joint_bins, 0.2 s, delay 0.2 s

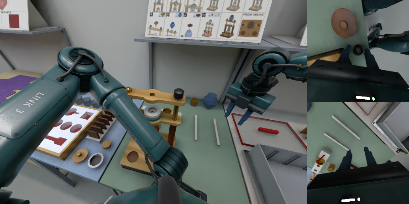R joints 125 52 -124 108 -72 79 95, 437 -260 962, 1 -1 -100, -74 -67 0, 38. L joints 101 -1 -119 124 -97 59 -3, 225 -18 799, -1 0 -100, -79 61 0, 44. Torso joints 337. Base. Head 6 39. Camera 115 9 1276, 77 8 -63, 10 -99 0

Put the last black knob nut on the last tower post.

128 128 128 128 128 128 128 88 128 128 128 128 128 128 127 101 128 128 128 128 128 128
